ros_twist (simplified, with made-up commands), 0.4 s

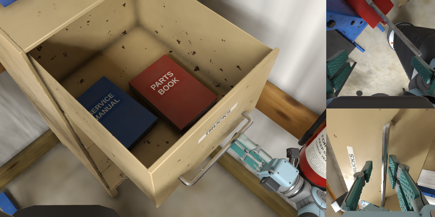R 343 -435 77, 56 75 34, 24 24 -94, 34. L 195 372 261, 0 0 -100, 0 -100 0, 120. Camera 19 -263 821, 49 2 -87, 0 -100 -3

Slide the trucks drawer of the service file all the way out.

right_twist: {linear: {x: -0.017, y: -0.015, z: -0.015}, angular: {x: 0.00, y: 0.00, z: 0.03}}
right_gripper: {position: 0.056}
left_twist: {linear: {x: -0.004, y: 0.004, z: 0.000}, angular: {x: 0.00, y: 0.00, z: 0.02}}
left_gripper: {position: 0.120}
